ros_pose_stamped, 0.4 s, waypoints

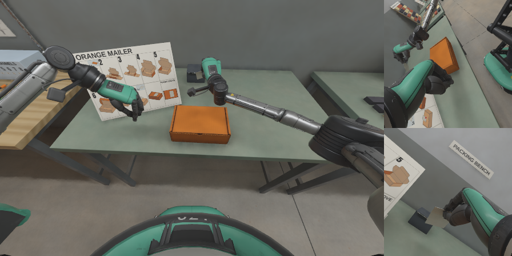R 698 -54 1025, 82 11 -57, 56 11 82, 0, tips 15 39 123, 21 49 125, 4 52 125, -12 45 121, -27 49 109. L 421 208 998, 0 0 -100, -9 100 0, 0, tips 13 -51 121, 22 -49 125, 2 -49 125, -13 -51 122, -27 -53 109. Base. Head 0 48. Camera 109 0 1338, 61 0 -79, 0 -100 0
right_pose: {position: {x: 0.6978, y: -0.0544, z: 1.0248}, orientation: {x: 0.570, y: 0.677, z: 0.345, w: 0.313}}
right_gripper: {position: 0.0000}
right_thumb: {thumb_x: 0.0152, thumb_y: 0.0387, thumb_z: 0.1231}
right_index: {index_x: 0.0206, index_y: 0.0486, index_z: 0.1249}
right_middle: {middle_x: 0.0035, middle_y: 0.0516, middle_z: 0.1247}
right_ring: {ring_x: -0.0118, ring_y: 0.0451, ring_z: 0.1211}
right_little: {little_x: -0.0273, little_y: 0.0490, little_z: 0.1094}
left_pose: {position: {x: 0.4205, y: 0.2075, z: 0.9984}, orientation: {x: 0.046, y: -0.999, z: -0.001, w: 0.001}}
left_gripper: {position: 0.0000}
left_thumb: {thumb_x: 0.0128, thumb_y: -0.0507, thumb_z: 0.1207}
left_index: {index_x: 0.0217, index_y: -0.0489, index_z: 0.1249}
left_middle: {middle_x: 0.0021, middle_y: -0.0494, middle_z: 0.1245}
left_ring: {ring_x: -0.0129, ring_y: -0.0508, ring_z: 0.1218}
left_little: {little_x: -0.0274, little_y: -0.0529, little_z: 0.1094}
base: {forward: 0.0000, left: 0.0000, turn_left: 0.000}
head: {pan: -0.001, tilt: 0.836}

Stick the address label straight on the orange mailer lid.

right_pose: {position: {x: 0.6997, y: -0.0543, z: 1.0234}, orientation: {x: 0.570, y: 0.678, z: 0.344, w: 0.312}}
right_thumb: {thumb_x: 0.0187, thumb_y: 0.0508, thumb_z: 0.1186}
right_index: {index_x: 0.0204, index_y: 0.0461, index_z: 0.1229}
right_middle: {middle_x: 0.0046, middle_y: 0.0476, middle_z: 0.1227}
right_ring: {ring_x: -0.0117, ring_y: 0.0449, ring_z: 0.1210}
right_little: {little_x: -0.0273, little_y: 0.0489, little_z: 0.1094}
left_pose: {position: {x: 0.4225, y: 0.2078, z: 0.9974}, orientation: {x: 0.046, y: -0.999, z: -0.001, w: 0.002}}
left_thumb: {thumb_x: 0.0191, thumb_y: -0.0736, thumb_z: 0.1072}
left_index: {index_x: 0.0193, index_y: -0.0322, index_z: 0.1168}
left_middle: {middle_x: 0.0044, middle_y: -0.0411, middle_z: 0.1197}
left_little: {little_x: -0.0275, little_y: -0.0536, little_z: 0.1094}
base: {forward: -0.0427, left: 0.0011, turn_left: -0.011}
